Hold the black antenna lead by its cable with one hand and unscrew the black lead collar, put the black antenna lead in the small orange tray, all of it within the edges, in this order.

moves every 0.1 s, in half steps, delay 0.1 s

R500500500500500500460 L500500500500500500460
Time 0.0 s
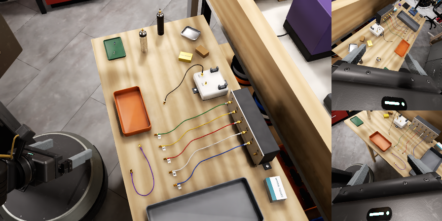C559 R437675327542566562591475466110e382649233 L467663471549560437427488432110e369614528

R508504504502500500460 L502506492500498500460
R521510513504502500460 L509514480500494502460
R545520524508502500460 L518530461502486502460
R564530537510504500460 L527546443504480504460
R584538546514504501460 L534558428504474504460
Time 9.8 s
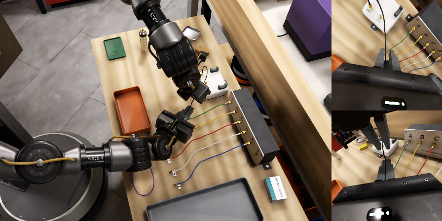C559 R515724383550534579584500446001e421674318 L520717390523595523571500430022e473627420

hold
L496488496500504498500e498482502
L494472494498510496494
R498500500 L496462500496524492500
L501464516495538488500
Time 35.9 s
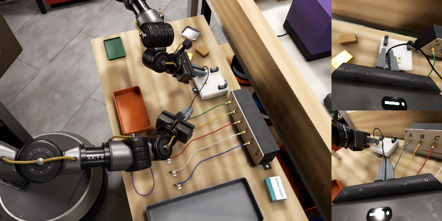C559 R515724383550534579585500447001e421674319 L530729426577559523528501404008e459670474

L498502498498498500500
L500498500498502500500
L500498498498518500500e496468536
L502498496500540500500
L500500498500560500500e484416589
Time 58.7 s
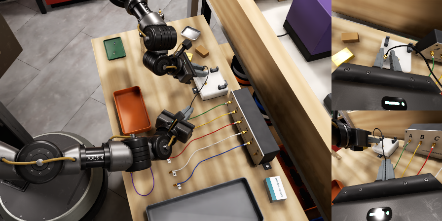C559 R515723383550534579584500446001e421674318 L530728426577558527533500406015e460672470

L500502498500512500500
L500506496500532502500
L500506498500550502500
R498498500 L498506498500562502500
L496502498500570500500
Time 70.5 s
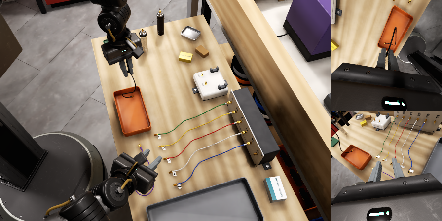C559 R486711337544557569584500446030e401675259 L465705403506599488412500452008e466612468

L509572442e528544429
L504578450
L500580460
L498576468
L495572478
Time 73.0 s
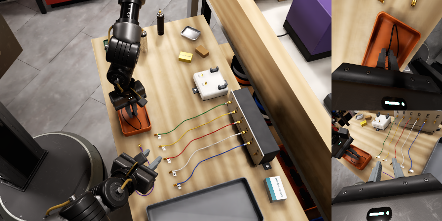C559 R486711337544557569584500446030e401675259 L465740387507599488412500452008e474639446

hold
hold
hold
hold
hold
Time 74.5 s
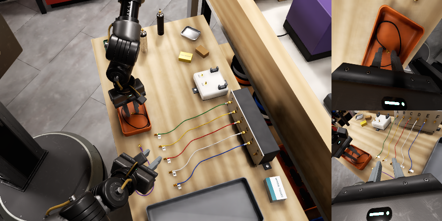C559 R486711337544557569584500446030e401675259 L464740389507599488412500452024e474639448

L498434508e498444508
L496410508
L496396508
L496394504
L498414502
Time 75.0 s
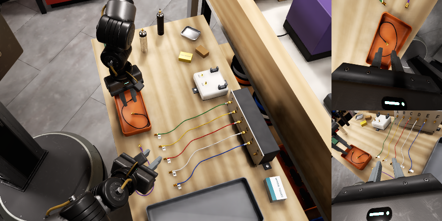C559 R486711337544557569584500446030e401675259 L464722391507599487412500452024e473626451

L498438502
L500468500
L500488500
hold
hold
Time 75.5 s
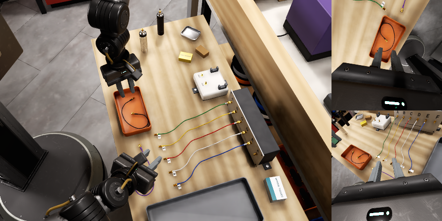C559 R486711337544557569584500446030e401675259 L463712391507599488412500452024e471617453

hold
hold
hold
hold
hold
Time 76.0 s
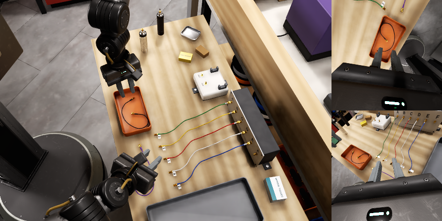C559 R486711337544557569584500446030e401675259 L463712391507599488412500452024e471617453

hold
hold
hold
hold
hold
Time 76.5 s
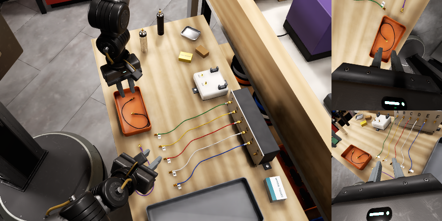C559 R486711337544557569584500446030e401675259 L463712391507599488412500452024e471617453

done
